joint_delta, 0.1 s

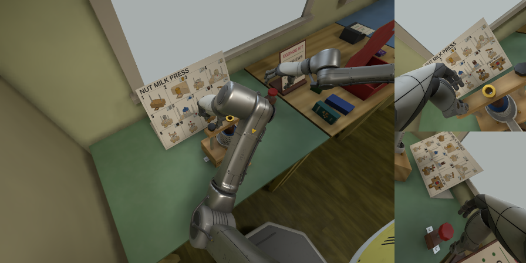R joints 39 60 -62 95 38 -25 20, 713 -314 126, 28 -3 -96, 75 63 20, 76, tips 11 5 134, 26 97 136, 7 97 136, -11 43 71. L joints 31 12 -33 116 0 -108 49, 607 98 237, 1 0 -100, -99 -13 -1, 42, tips 14 -23 134, 26 -81 135, 6 -81 135, -11 -44 71. Torso joints 888. Base. Camera 237 307 789, 53 -20 -83, -46 -89 -7

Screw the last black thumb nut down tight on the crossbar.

R502498498496503501498500t500500500i500500500m500500500r500500500 L490510511507496495501516t497517500i500500500m500500500r500500499 B500500502
